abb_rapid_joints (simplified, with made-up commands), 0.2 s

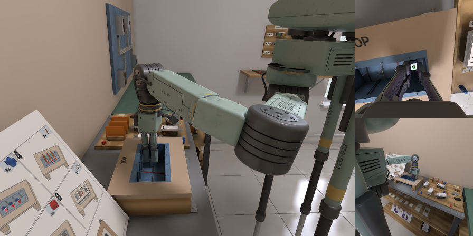R joints -53 94 80 122 82 96 131, 628 -56 40, 0 0 -100, -36 -93 0, 13. Torso joints 592. Base. Camera 700 553 405, -23 -90 -37, -97 23 2
MoveAbsJ [-53.0,93.9,80.2,121.6,81.6,96.5,131.4], v10, fine, tool0;
g_MoveTo 13.1;
Set_torso [592.4];
Set_base [0.0,0.0,0.0];

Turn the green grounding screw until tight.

MoveAbsJ [-53.9,95.8,81.2,121.7,80.5,94.4,100.5], v40, fine, tool0;
Set_base [0.0,0.1,0.0];
